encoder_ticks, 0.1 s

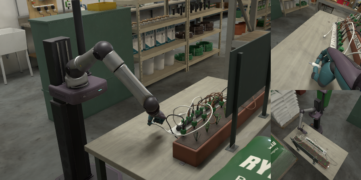R joints 8 63 18 77 24 59 -94, 516 141 58, -36 -2 -93, 4 100 -4, 1, tips 18 36 106, 18 58 107, 7 45 63, -10 43 56, -22 42 51. Torso joints 735. Base. Camera 1402 -945 845, -63 68 -38, 75 66 -6
2136,2769,2249,2925,2325,2720,979,1,18,36,106,18,58,107,7,45,63,-10,43,56,-22,42,51,735,0,0,2048

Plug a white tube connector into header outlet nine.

2102,2648,2247,3021,2298,2617,978,0,19,46,101,20,47,101,7,45,63,-10,43,55,-22,42,51,735,0,0,2048
